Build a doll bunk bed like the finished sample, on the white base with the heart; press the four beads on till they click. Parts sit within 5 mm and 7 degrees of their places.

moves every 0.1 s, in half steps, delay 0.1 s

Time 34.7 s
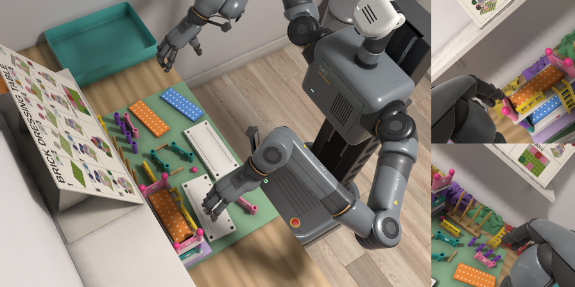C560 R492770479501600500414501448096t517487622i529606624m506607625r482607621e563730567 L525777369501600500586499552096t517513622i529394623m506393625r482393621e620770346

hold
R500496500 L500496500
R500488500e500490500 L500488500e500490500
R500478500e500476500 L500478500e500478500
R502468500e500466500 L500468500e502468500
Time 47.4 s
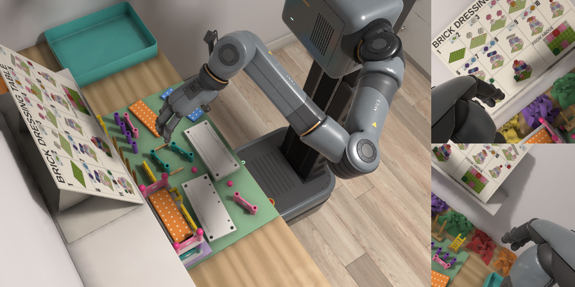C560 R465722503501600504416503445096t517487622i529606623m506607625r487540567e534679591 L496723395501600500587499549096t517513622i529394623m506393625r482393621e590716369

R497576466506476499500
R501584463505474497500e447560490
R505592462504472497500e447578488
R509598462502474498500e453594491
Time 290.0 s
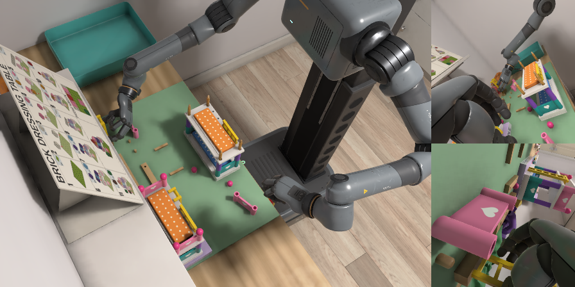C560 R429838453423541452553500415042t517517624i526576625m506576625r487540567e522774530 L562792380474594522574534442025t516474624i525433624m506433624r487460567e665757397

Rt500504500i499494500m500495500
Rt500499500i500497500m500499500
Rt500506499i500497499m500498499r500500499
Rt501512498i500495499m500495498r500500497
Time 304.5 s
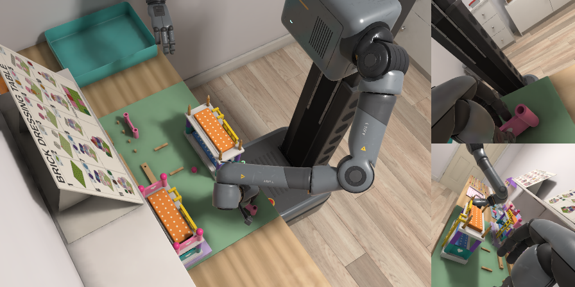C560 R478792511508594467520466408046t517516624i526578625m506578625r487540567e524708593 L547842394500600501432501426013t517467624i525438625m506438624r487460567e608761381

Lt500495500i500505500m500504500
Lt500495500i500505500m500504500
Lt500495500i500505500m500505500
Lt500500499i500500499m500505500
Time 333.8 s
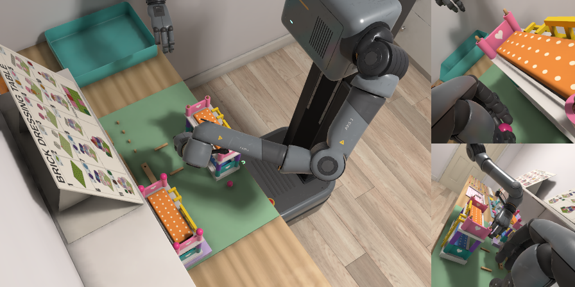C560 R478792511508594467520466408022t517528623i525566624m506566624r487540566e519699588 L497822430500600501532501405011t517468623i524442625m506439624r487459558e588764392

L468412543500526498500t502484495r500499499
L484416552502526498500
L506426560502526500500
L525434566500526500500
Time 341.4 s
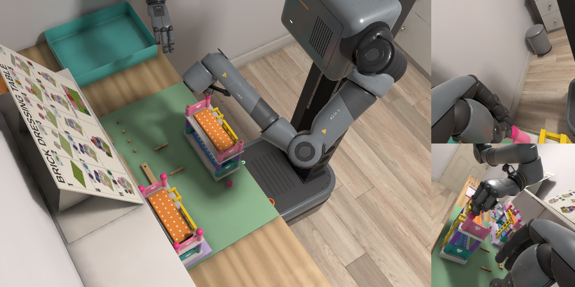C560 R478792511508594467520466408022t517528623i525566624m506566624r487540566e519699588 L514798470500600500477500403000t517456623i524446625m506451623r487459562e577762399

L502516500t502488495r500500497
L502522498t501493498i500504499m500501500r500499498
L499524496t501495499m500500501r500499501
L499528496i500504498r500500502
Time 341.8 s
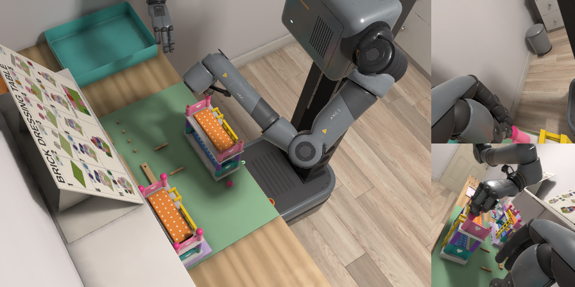C560 R478792511508594467520466408022t517528623i525566624m506566624r487540566e519699588 L514799471499600500477500403000t517457623i524446625m506452622r487459559e577762399

L499532496r500500503
L498502498500500500500
L499500496500500498500t500495498
hold
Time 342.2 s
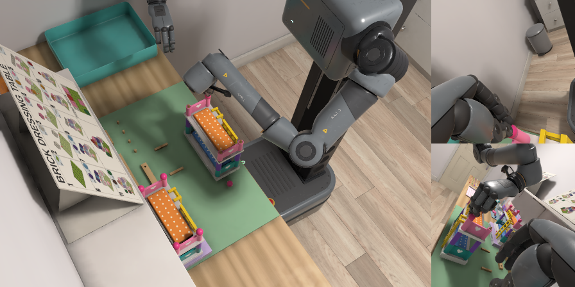C560 R478792511508594467520466408022t517528623i525566624m506566624r487540566e519699588 L514798471498600501476500403000t517456623i524446625m506451624r487459562e577762399

hold
hold
hold
L502494498498500498500
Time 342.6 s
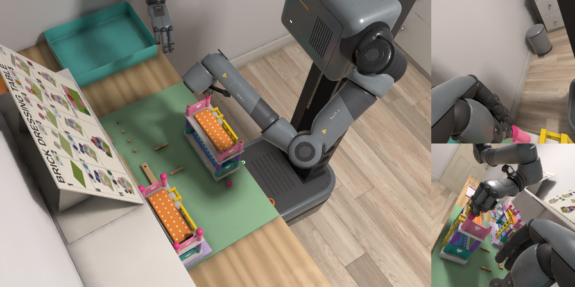C560 R478792511508594467520466408022t517528623i525566624m506566624r487540566e519699588 L514799471499600501477500403000t517457623i524446625m506451623r487459562e577762399

L500482498
L500470500t500494498m500502499
L502466500t501493498i500505499
L502468500t501492497i500506498
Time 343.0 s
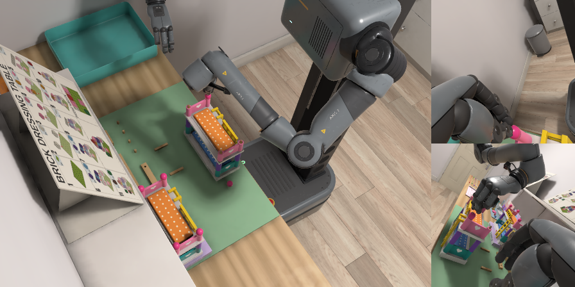C560 R478792511508594467520466408022t517528623i525566624m506566624r487540566e519699588 L514795470500600499476499403000t517457623i524446625m506451624r487459562e576761398

L500474500t501491497m500503499r500500499
L500486500
Lt501489496i499506498m500504498
Lt501492497i500505498m500502498r500500497
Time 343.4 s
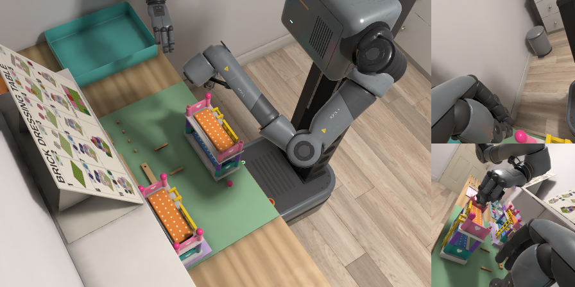C560 R478792511508594467520466408022t517528623i525566624m506566624r487540566e519699588 L514790470500600499477499403000t517456623i524446625m506451624r487459562e575759398

L500500500t500498499i500502499m500499500
Lt500499499r500500499
L502498498r500500501
L504488489500502502500t500504500i500497500m500495501r500500503
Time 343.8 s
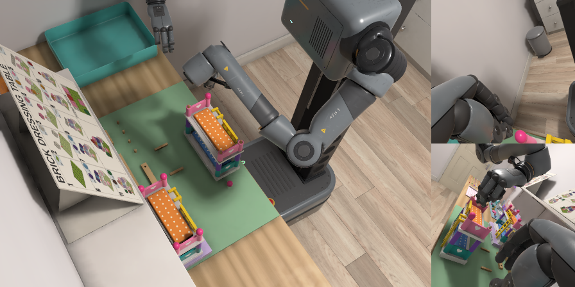C560 R478792511508594467520466408022t517528623i525566624m506566624r487540566e519699588 L514790470500600499477499403000t517457623i524446625m506450624r487459559e575759397

L509478476502506502500t499514501i501488501m500485502r500501505
L518472456503508504500t499520501i502482501m500483501r500501505
L526472438501510506500t500518500i501485500m500483500r500501505
L533476422501514506500t500510500i501493499m500490499
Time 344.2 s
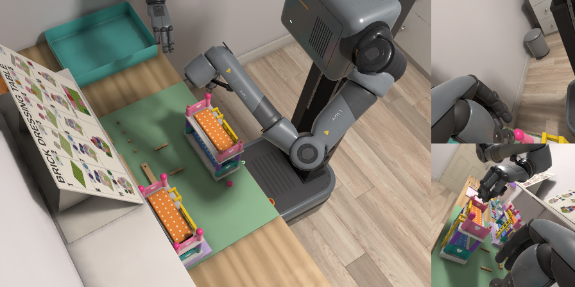C560 R478792511508594467520466408022t517528623i525566624m506566624r487540566e519699588 L516786465498600501473500404016t516469624i525436625m506438625r487460564e578758394

L537482411501516506500r500500501
L538490405503516505500t500501500
L538500405503516505500
L539514407503516505500
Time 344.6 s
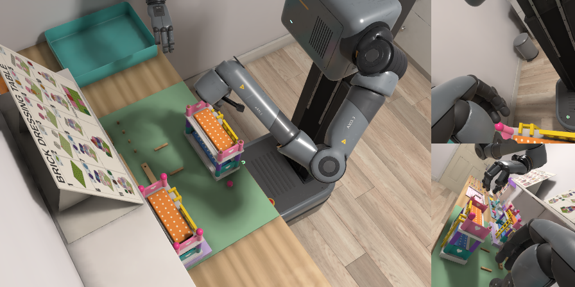C560 R478792511508594467520466408022t517528623i525566624m506566624r487540566e519699588 L523782447493600503463500407034t516479624i526429624m506428624r487460567e589756384

L539526407503516505500
L537540411503516505500
L535552418501516506500
L529566429503514505500
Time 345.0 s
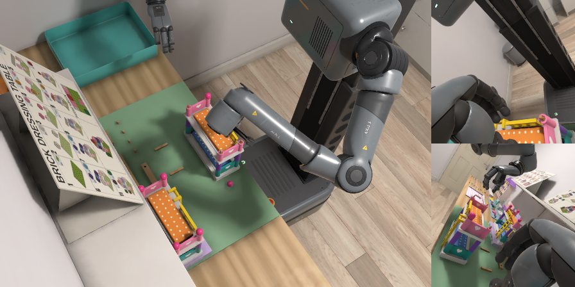C560 R478792511508594467520466408022t517528623i525566624m506566624r487540566e519699588 L531787427488599507452501412034t517478623i526429624m506428624r487460567e603755378

L525578440503514505500
L521588451503516505500
L517594462503516505500
L511594473503516505500
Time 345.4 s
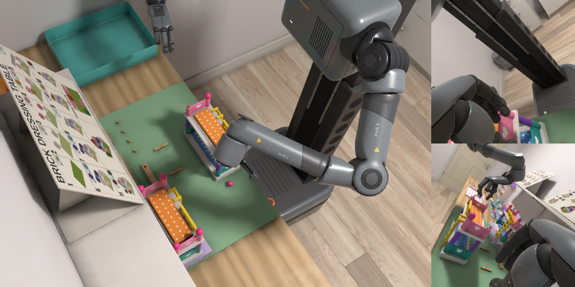C560 R478792511508594467520466408022t517528623i525566624m506566624r487540566e519699588 L537803414485598512442501418034t517478623i526429624m506428624r487460567e613756377

L509590482503514505500
L506578489503512505500
L503564495501510504500
L502546498501506504500
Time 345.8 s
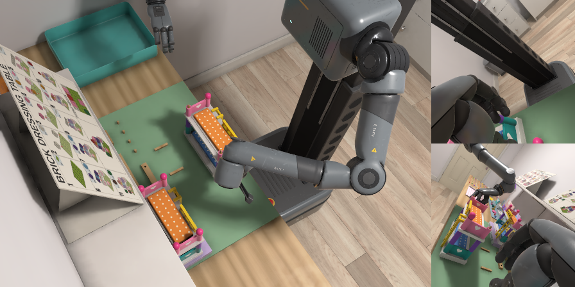C560 R478792511508594467520466408022t517528623i525566624m506566624r487540566e519699588 L539824409483597517433501426034t517478623i526429624m506428624r487460567e613761381

L502530498500504502500
L502514500
hold
hold
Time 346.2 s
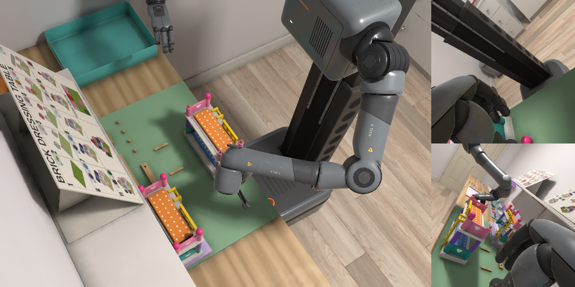C560 R478792511508594467520466408022t517528623i525566624m506566624r487540566e519699588 L539830409482597518431501427034t517478623i526429624m506428624r487460567e612762382

hold
L500500500
L498510502
L495526505
L491540508
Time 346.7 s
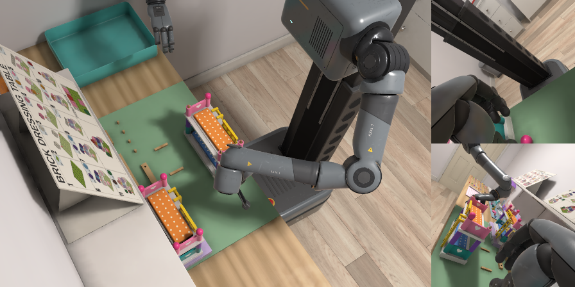C560 R478792511508594467520466408022t517528623i525566624m506566624r487540566e519699588 L539831410482597518431501427034t517478623i526429624m506428624r487460567e612763383

L487550509
L487550509
L491544508
L493534507498500502500
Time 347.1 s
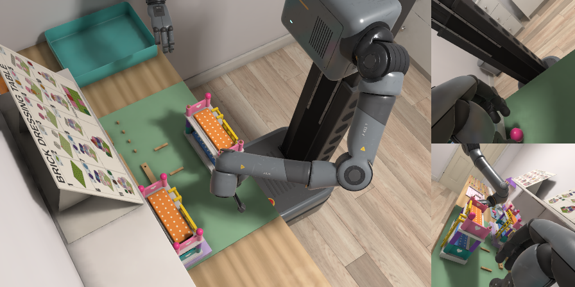C560 R478792511508594467520466408022t517528623i525566624m506566624r487540566e519699588 L536842412483597518431501427034t517478623i526429624m506428624r487460567e607767386

L497526505
L498516502
hold
hold
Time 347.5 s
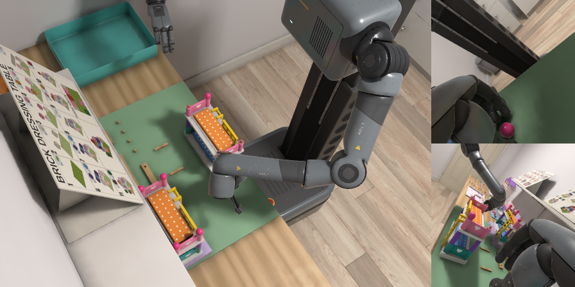C560 R478792511508594467520466408022t517528623i525566624m506566624r487540566e519699588 L535846413482597518431500427034t517478623i526429624m506428624r487460567e606768388

L500500500
hold
Lt500495500i500504500m500504500
hold
Lt500495500i500504500m500504500
Lt500496500i500504500m500504500
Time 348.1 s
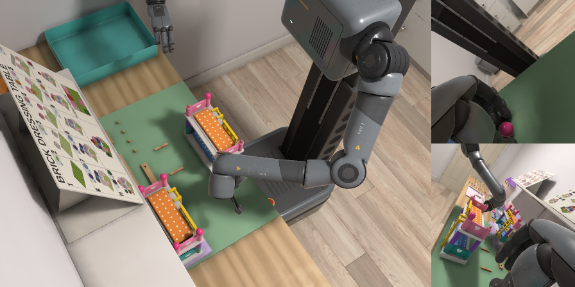C560 R478792511508594467520466408022t517528623i525566624m506566624r487540566e519699588 L535847413482597518431500427027t517474623i525432624m506431624r487460567e606768388

Lt500496500i500504500m500504500
Li500504500m500504500
Lt500496500i500504500m500504500
Lt500496500i500504500m500504500
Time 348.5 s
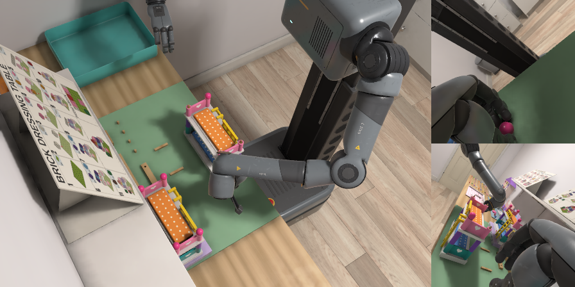C560 R478792511508594467520466408022t517528623i525566624m506566624r487540566e519699588 L535847413482597518431500427018t517470624i525437624m506436624r487460567e606768388

Lt500496500i500504500m500505500
Lt500501500m500499500
Lt501494498i500502499m500502499
Lt501488496i500504498m500504497r500500497
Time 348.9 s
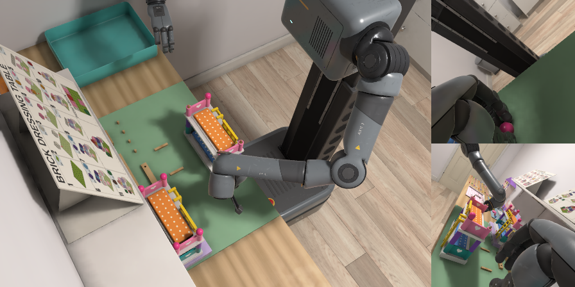C560 R478792511508594467520466408022t517528623i525566624m506566624r487540566e519699588 L535846413482597518431500427015t516470624i525439625m506438625r487460567e606768388

Lt502485495i500505498m500506497
Lt501490497i500504498m500505498r500500497
L500492500r500500497
L500478502i500505499r500500497
